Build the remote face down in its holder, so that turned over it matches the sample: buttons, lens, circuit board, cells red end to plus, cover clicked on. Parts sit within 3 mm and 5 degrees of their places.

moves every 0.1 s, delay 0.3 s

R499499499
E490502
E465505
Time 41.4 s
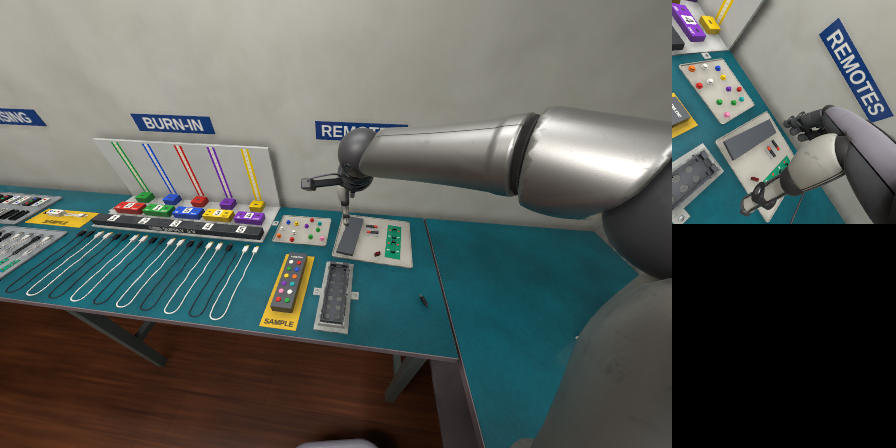C542 R505580354500600500495500600081t513490603i518589604m503590605r489590602e553520273 E497542

E432510
E405514
E395516
E405514
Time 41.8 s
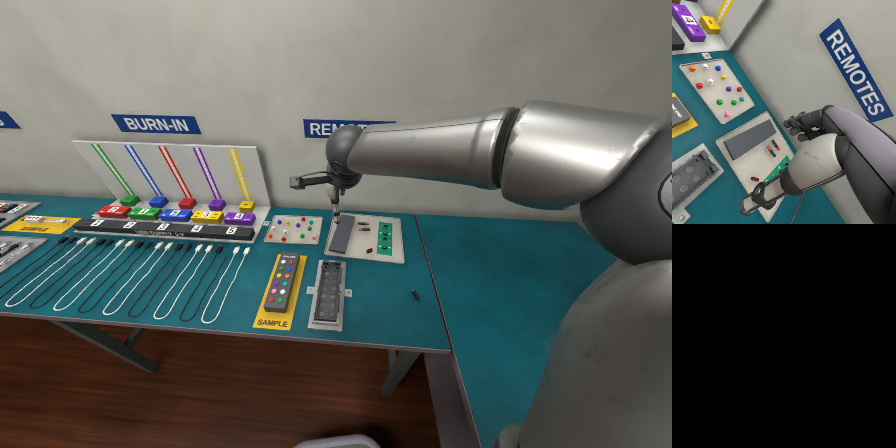C543 R490580353500600500483500599081t513490603i518589604m503590605r489590602e548519280 E490543

E434510
hold
hold
hold
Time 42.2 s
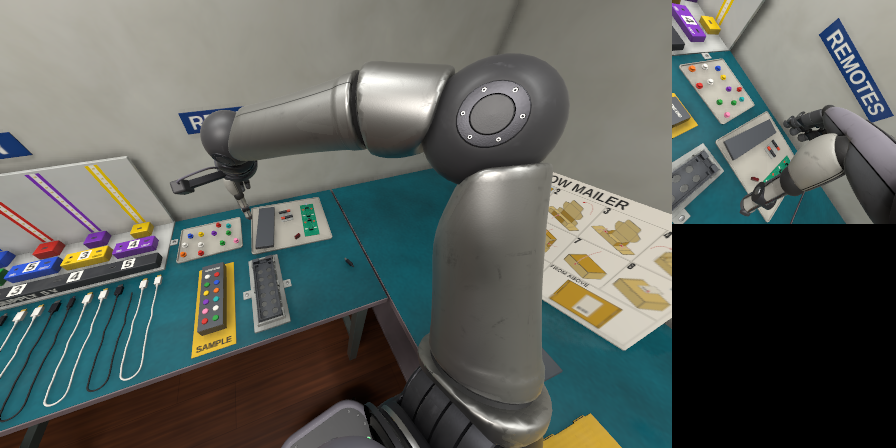C546 R441579340500600500445500584081t513490603i518589604m503590605r489590602e523518295 E467546

hold
hold
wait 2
Rm500498500
Ri498500500m500483498r500489501
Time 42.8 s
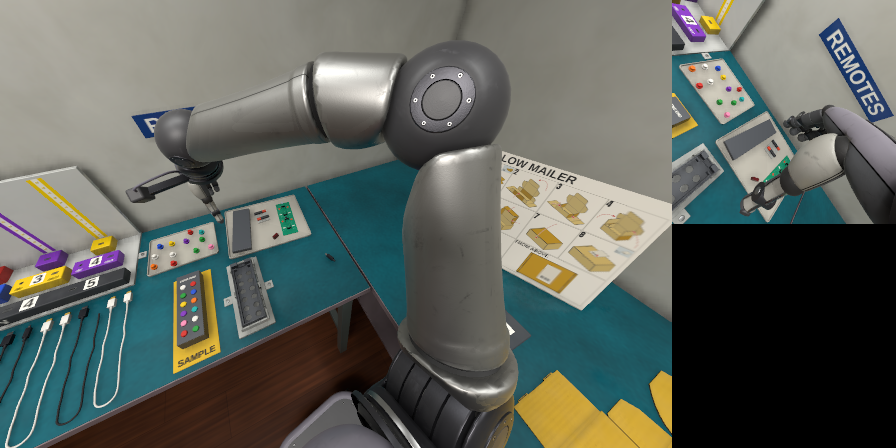C547 R436579337500600500441500581081t513490603i518589604m503590605r489590602e520518296 E464547

Ri496500500m500460486r500467495
Ri496500500m501453466r501449473
Ri497500500m502467462r502457459
Rm502487472r502479460
Rm501497488r501496478
hold
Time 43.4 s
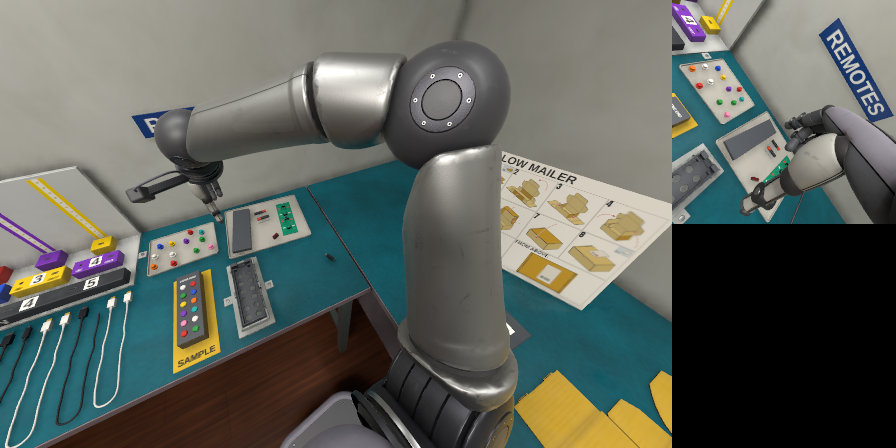C547 R436579337500600500441500581064t513490603i514589604m504543582r490544587e520518296 E464547

Rm500500499r500500498
R500501500
R503504502e504504506
R508510506499499499500e509509513
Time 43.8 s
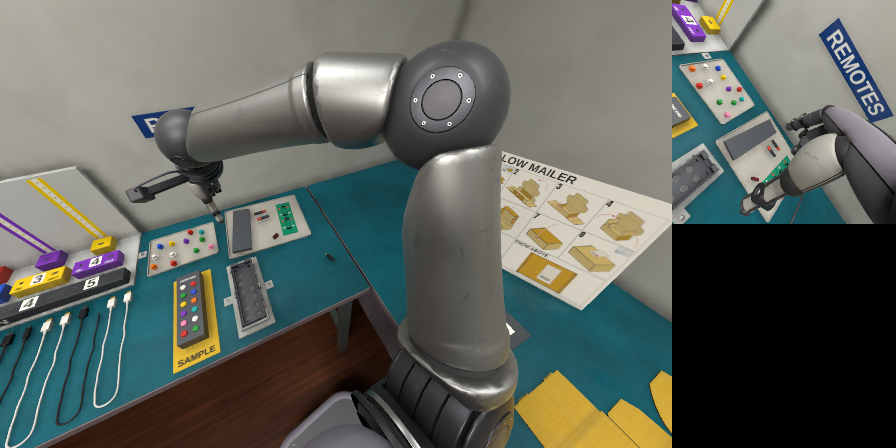C547 R436579337500600500441500581061t513489603i513589604m505536563r492534556e520518296 E464547

R515517511497499499500e516515522
R522525516496499499500e523522529
R528532521496499500500e530530535
R534538524497500500500e536538537
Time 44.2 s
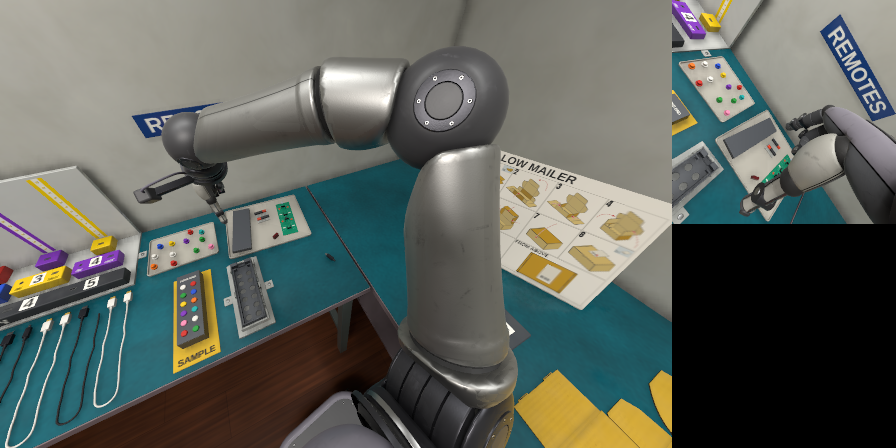C547 R438581339501600499440501580061t513489603i513589604m505537563r492534556e523520300 E464547

R539542526497501500500e542546536
R544544527498503501500e546551531
R549545527499504501500e549555524
R552544527501506501500e550555516
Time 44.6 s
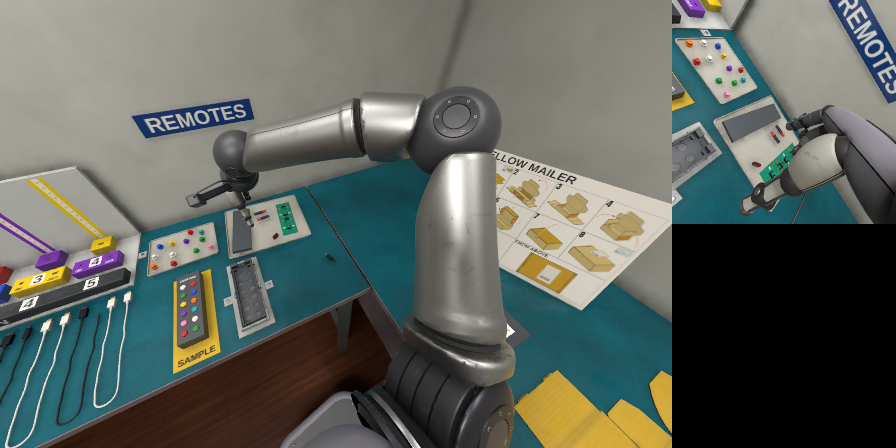C547 R449594346501600494440505580061t513489603i513589604m505537563r492534556e534532312 E464547

R554542525503508500500e549554508
R553538522504509500500e546549501
R551533518504509499500e541542495
R546527514504508499500e536534491
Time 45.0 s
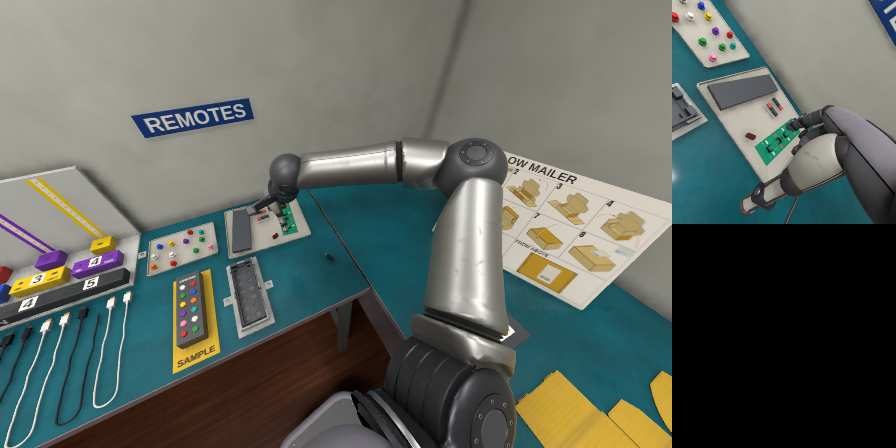C547 R466609356499600494445504584061t513489603i513589604m505537563r492534556e551551319 E464547

R537521510503507499500e529526490
R526514506503505499500e519517492
R514507503e511510495
hold
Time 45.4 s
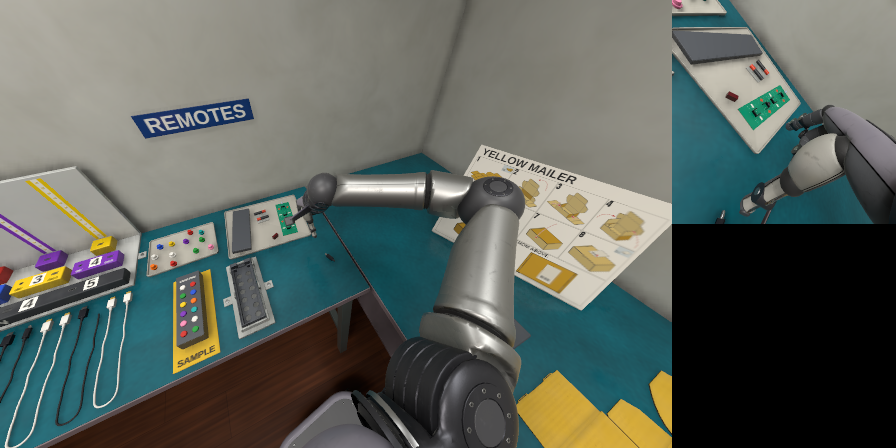C547 R482619362499600499454501589061t513489603i513589604m505537563r492534556e564564317 E464547

hold
hold
hold
hold
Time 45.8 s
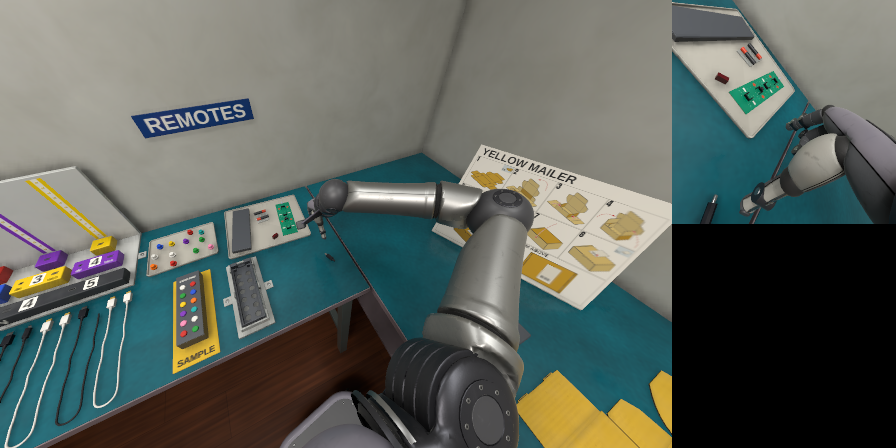C547 R486621363500600500456500590061t513489603i513589604m505537563r492534556e566566316 E464547

hold
R499499498
hold
hold
R499499499
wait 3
B502504499
B505511498
B508519496
B511526495
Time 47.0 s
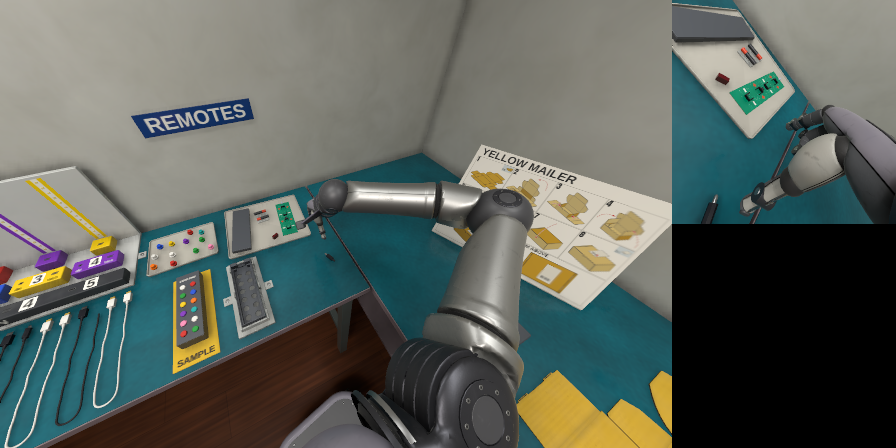C547 R485621363500600500456500590061t513489603i513589604m505537563r492534556e566566315 E464547

R498499499 B514532494
B516538493
B519544492
B521549490
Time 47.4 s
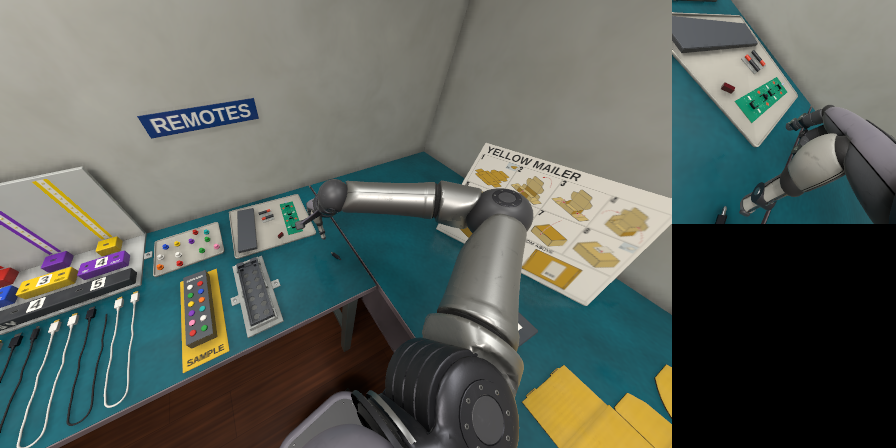C547 R485621362500600500456500590061t513489603i513589604m505537563r492534556e564566315 E464547

B523554489
B525558489
B526561489
B527562488
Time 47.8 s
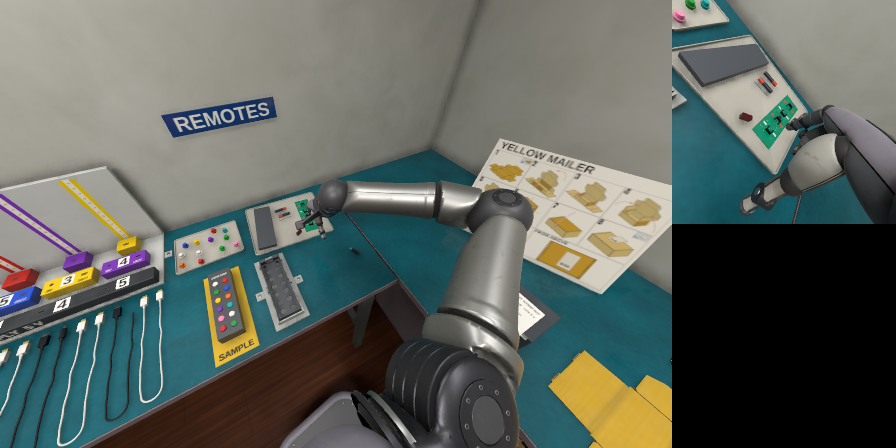C547 R485621363500600500456500590061t513489603i513589604m505537563r492534556e563566314 E464547

B528564487
B528565487
B528565488
B528564488
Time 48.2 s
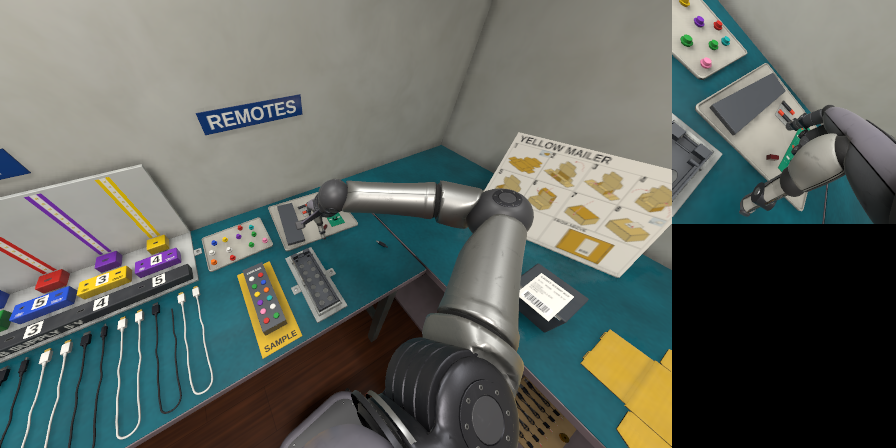C547 R485621363500600500456500590061t513489603i513589604m505537563r492534556e563566315 E464547

B527562488
B526559488
B524556489
B522552490
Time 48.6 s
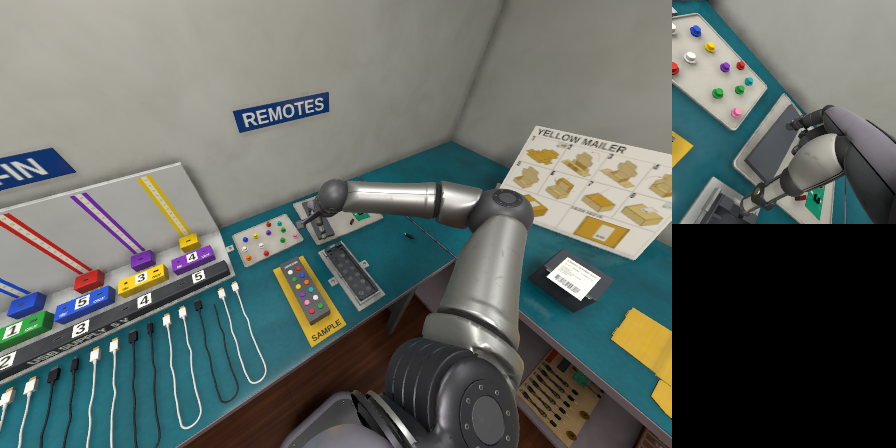C547 R486621363500600500456500590061t513489603i513589604m505537563r492534556e563566315 E464547

B520548491
B518542492
B516536493
B513530494
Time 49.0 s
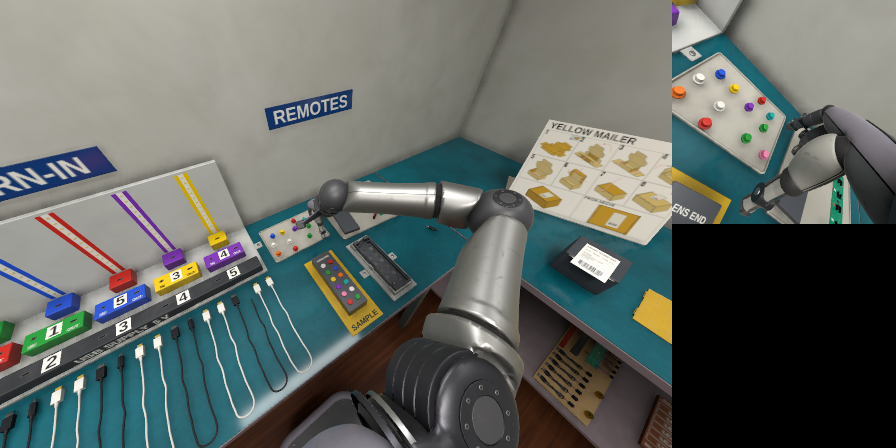C547 R486621363500600500456500590061t513489603i513589604m505537563r492534556e565566315 E464547

B510523495
B507516497
B504509499
hold
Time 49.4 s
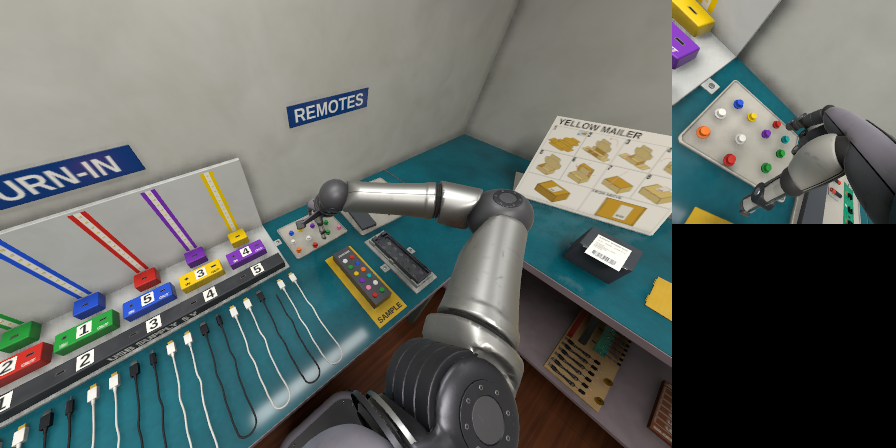C547 R486621363500600500456500590061t513489603i513589604m505537563r492534556e566566315 E464547

hold
hold
hold
hold
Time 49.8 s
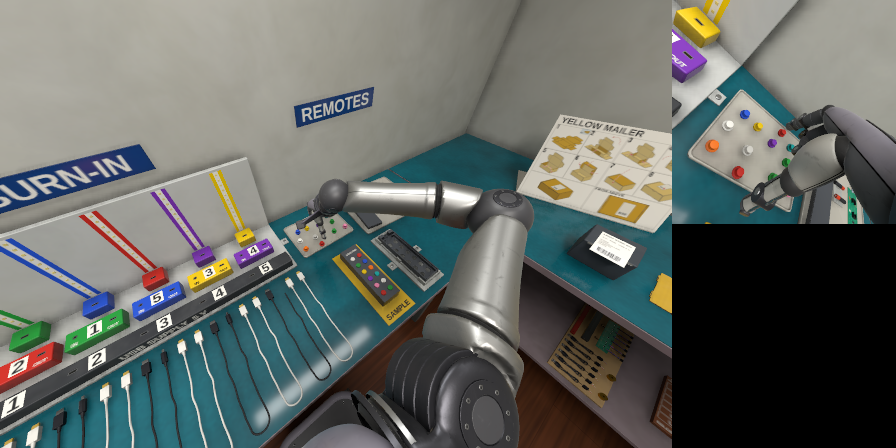C547 R486621363500600500456500590061t513489603i513589604m505537563r492534556e567566316 E464547

hold
hold
R500501499t500503501i500497501
R500503500t500511501i500489501
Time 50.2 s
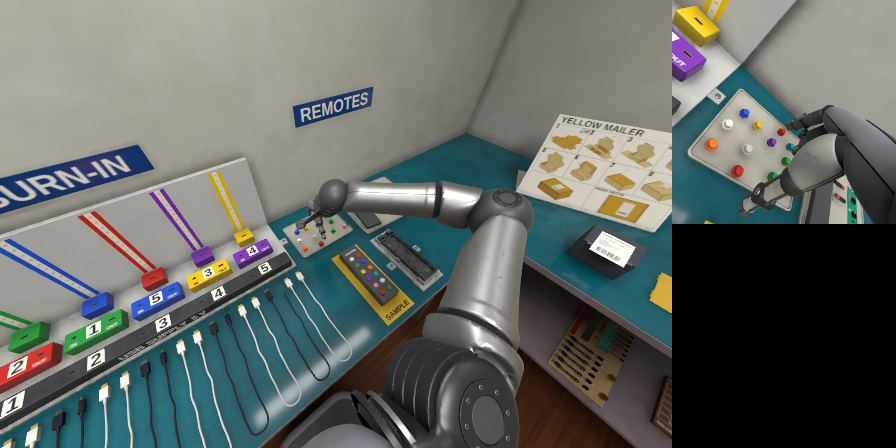C547 R485621363500600500456500590061t513489603i513589604m505537563r492534556e566566316 E464547

R500505500t500511501
R500506500t500513500i500487500
R500507500t500511500i500488500
R500507500t500512500i500487500
R500508500t500513500i500488500
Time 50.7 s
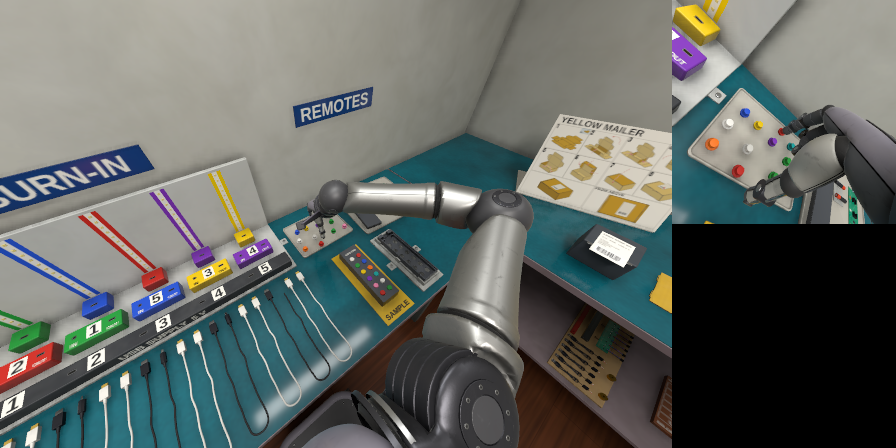C547 R486622363500600500456500590045t513500605i513578605m505537563r492534556e566566316 E464547

R501508500t500511500i500488500
R501509500t500509500i500495500
R500509501t500504500i500495500
R500510501t500503500
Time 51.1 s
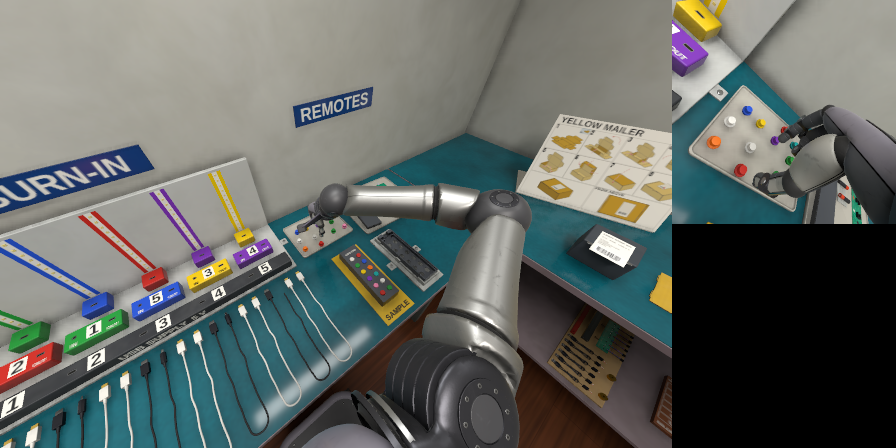C547 R486625363500600500456500590023t513514605i513562605m505537563r492534556e566567316 E464547

R500510501500501500500t500505499i500494499
R500509500t502523493i503478492m500500498r500500498
R500508500t501508498i501493498m500500499r500500499
R500508500t499496501i499507502m500500501
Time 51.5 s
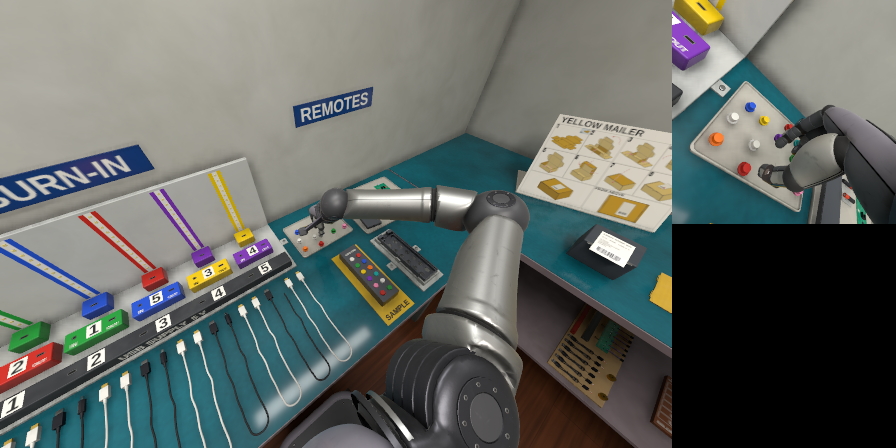C547 R486629364500600500456500590013t513521605i513556605m505537563r492534556e565567316 E464547

R500508499m500500501r500500501
R500508499
R500507499t500497501
R500506500
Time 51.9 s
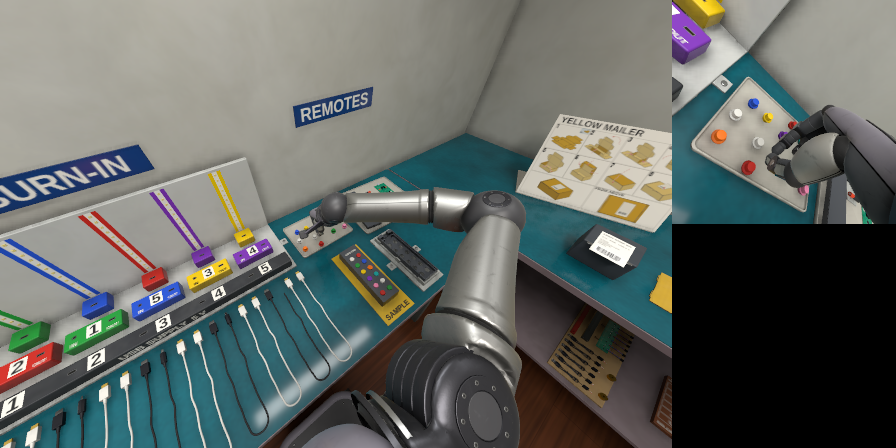C547 R486632364500600500457500590003t513528603i513551604m505537562r492534555e565568317 E464547

R500505500
R499505499
R499505499
R499504499
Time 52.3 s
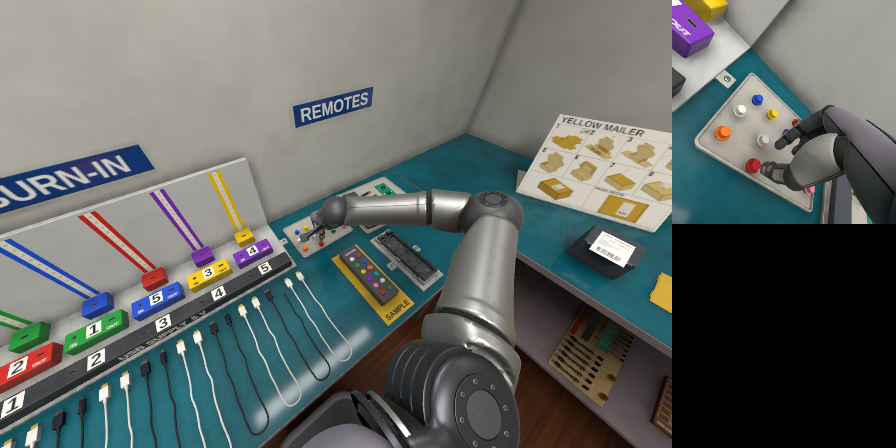C547 R486634364500600500457500590010t512523605i513555605m505537563r492534555e565568317 E464547

R500503499
hold
hold
hold
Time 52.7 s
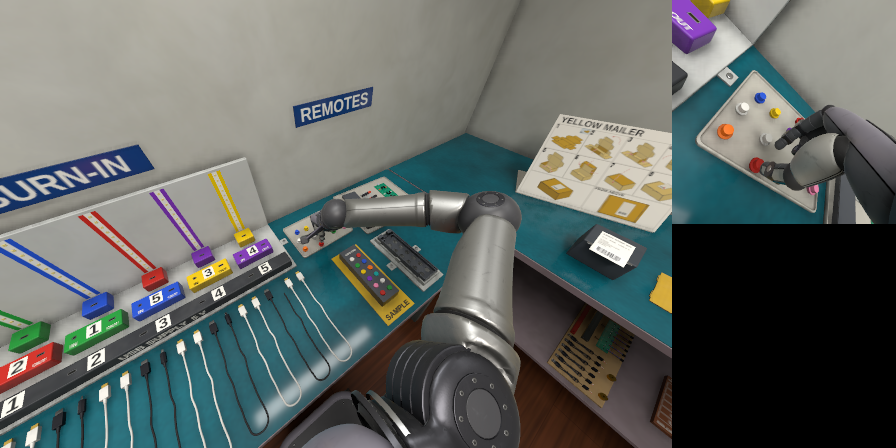C547 R486636364500600500457500590010t513523605i513555605m505537563r492534555e564569317 E464547

R501506499
R503513499
R503518499
R502517499
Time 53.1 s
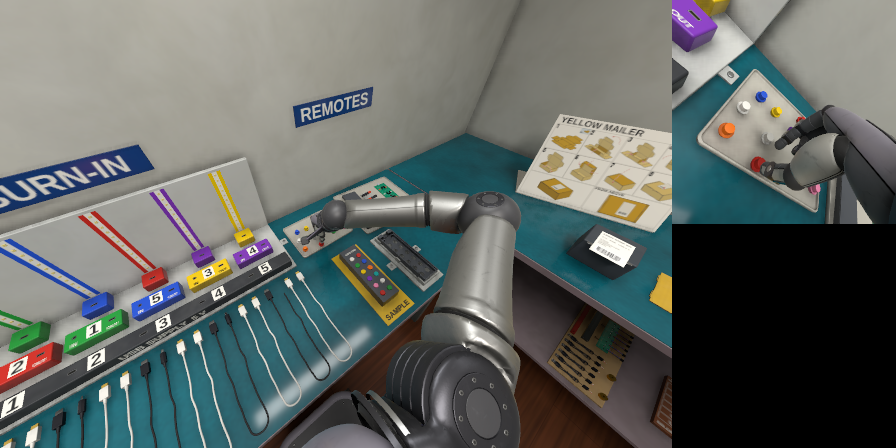C547 R487637364500600500457500590010t513523605i513555605m505537563r492534555e564569317 E464547

R500511499500499500500
hold
hold
hold
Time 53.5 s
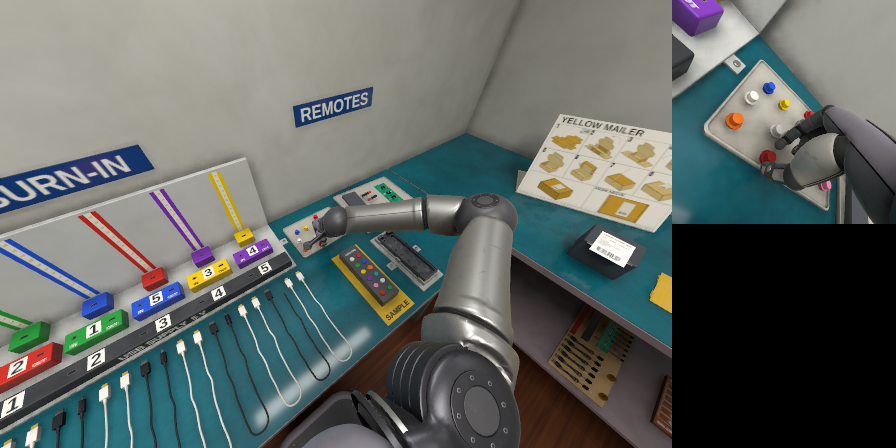C547 R488643364500600500456500590010t513523605i513555605m505537563r492534555e563570318 E464547

Rt500506500i500496500
Ri500495500
Rt500506500i501494500
Ri501494500
R500500499t501505499i501496499m500500499r500500499
